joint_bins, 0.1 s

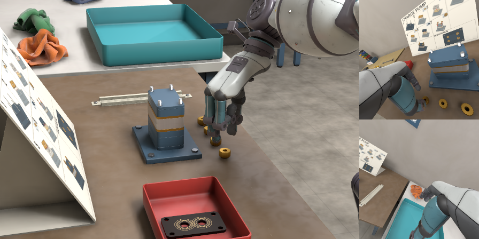R joints 30 106 -4 127 85 -58 42, 545 -429 445, 0 0 -100, 100 0 0, 119, tips 21 -14 152, 30 130 154, 6 130 155. L joints 84 53 -98 121 30 -92 118, 592 236 62, 1 0 -100, -75 -66 -1, 16, tips 22 -32 153, 23 -82 154, 9 -55 92. Torso joints 523. Camera 837 1342 585, -12 -91 -40, -99 13 1

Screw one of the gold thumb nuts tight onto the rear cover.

128 128 128 128 128 128 128 255 128 128 128 128 128 128 128 128 128 128 127 128 128 129 127 128 38 128 128 128 128 128 129 129 128 128 128
